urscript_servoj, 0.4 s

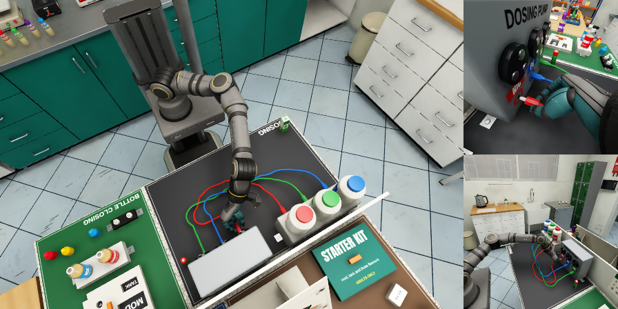R joints 129 -75 97 72 52 54 92, 662 19 53, 55 14 -83, -1 -99 -17, 4, tips 14 28 104, 13 51 105, 5 38 53. Torso joints 535. Base. Camera 814 -18 899, -43 14 -89, 43 90 -6
servoj([2.2552, -1.3159, 1.6847, 1.2583, 0.9096, 0.9378, 1.5973])
rq_move(242)
set_thumb([0.014, 0.028, 0.104])
set_index([0.013, 0.051, 0.105])
set_middle([0.005, 0.038, 0.053])
set_torso([0.535])
set_base([0.000, 0.000, 0.0000])

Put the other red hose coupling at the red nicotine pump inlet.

servoj([2.2955, -1.2982, 1.7262, 1.1979, 0.8504, 0.9372, 1.6447])
rq_move(255)
set_thumb([0.016, 0.038, 0.100])
set_index([0.015, 0.040, 0.102])
set_base([0.000, 0.000, -0.0001])
